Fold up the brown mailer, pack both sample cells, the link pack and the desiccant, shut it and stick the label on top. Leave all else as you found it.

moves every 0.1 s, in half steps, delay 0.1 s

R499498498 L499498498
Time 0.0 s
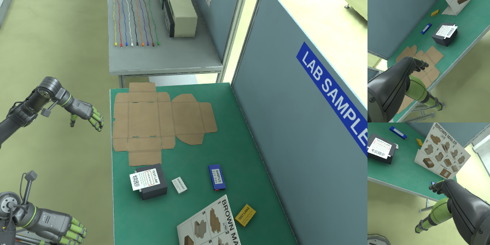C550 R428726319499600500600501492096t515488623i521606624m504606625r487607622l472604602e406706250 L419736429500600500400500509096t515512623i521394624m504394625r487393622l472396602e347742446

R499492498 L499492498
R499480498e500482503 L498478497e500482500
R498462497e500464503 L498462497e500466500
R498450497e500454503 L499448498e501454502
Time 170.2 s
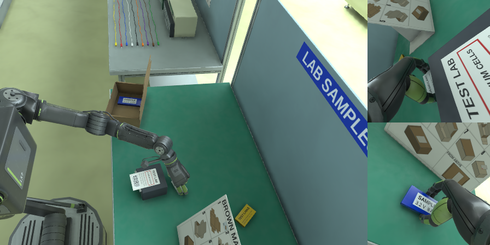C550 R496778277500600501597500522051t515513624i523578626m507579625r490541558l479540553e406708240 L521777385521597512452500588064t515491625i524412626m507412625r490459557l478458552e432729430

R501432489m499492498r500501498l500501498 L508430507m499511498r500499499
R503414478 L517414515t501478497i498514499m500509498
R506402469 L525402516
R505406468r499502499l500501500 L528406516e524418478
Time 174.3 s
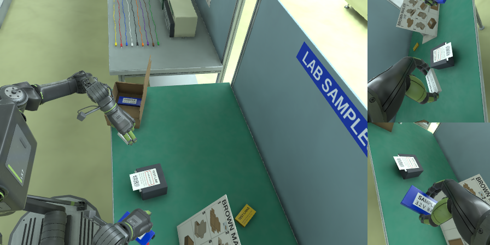C550 R482736327500600500558500581051t515513624i523578625m506579625r490543556l478542551e421706252 L462731418517597518430500571059t516489625i523413625m507416625r490457556l478458551e406723484

B497543499
B496549499
B496555500
B496560499
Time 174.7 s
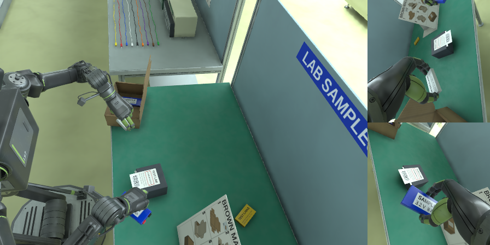C550 R477736346500600500559500581051t515513624i523578625m506579625r490543556l478542551e417706269 L458732437517597517430500571059t516489625i523413625m507416625r490457556l478458551e401723501

B496564499
B495567499
B495569499
B495569499
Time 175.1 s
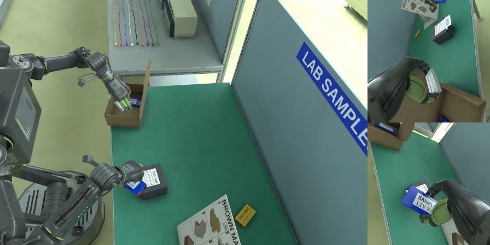C550 R470736373500600500559500581051t515513624i523578625m506579625r490543556l478542551e410706295 L452732464517597517430500571059t516489625i523413625m507416625r490457556l478458551e396723527

B495568499
B496567500
B496565500
B496561499
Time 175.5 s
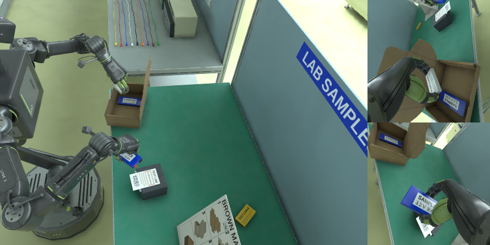C550 R464735401500600500559500581051t515513624i523578625m506579625r490543556l478542551e403706324 L445731493518597517430500572059t516489625i523413625m507416625r490457556l478458551e390723555

B496555499
B496550499
B497543499
B498536499
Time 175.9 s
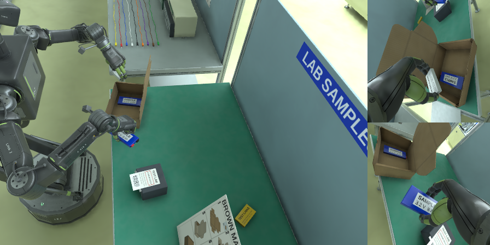C550 R458735424500600500559500581051t515513624i523578625m506579625r490543556l478542551e397706347 L440732515518597517430500572059t516489625i523413625m507416625r490457556l478458551e384723579

B498528500
B498520500
B499511500
hold
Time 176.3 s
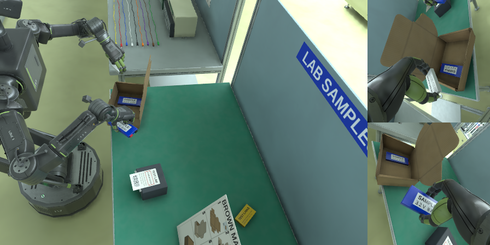C550 R456735435500600500559500581051t515513624i523578625m506579625r490543556l478542551e394706360 L437732526518597517430500572059t516489625i523413625m507416625r490457556l478458551e382723591

hold
hold
hold
hold
